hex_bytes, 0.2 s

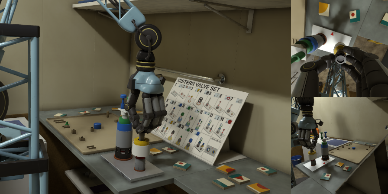R 6 279 964, 0 100 0, 73 0 -68, 30, tips 0 -24 175, 30 19 176, 0 29 178, -30 17 176. Base. Camera 447, 1 19 98, 100 -6 0

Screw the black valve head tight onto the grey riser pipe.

80F7FE7F7808803CAAE5C800800800800800800800800800800800800800800800
